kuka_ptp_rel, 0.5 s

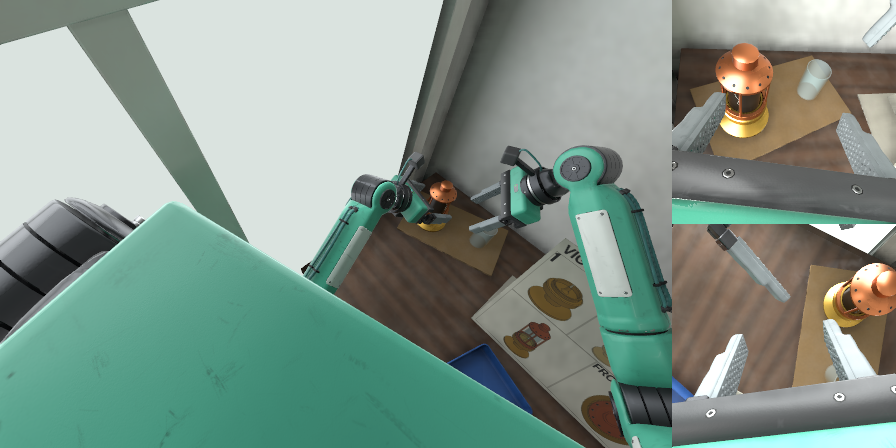R joints 43 17 -39 92 65 -97 122, 592 -34 257, -7 47 -88, 95 29 7, 69. L joints 5 -8 -6 110 21 -67 151, 609 65 208, 67 -49 -55, -56 -83 5, 101. Torso joints 814. Base. Camera 115 36 791, 46 29 -84, 53 -85 0

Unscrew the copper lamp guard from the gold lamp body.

R: PTP_REL {A1 15.14, A2 -13.07, A3 -11.46, A4 -24.65, A5 -11.94, A6 -2.58, A7 -3.38}
R: GRIP(56.8)
L: PTP_REL {A1 -1.99, A2 3.59, A3 1.66, A4 -8.53, A5 7.73, A6 12.74, A7 -8.34}
L: GRIP(101.0)
SET_base({forward 0.1, left -0.1, turn_left -0.04})
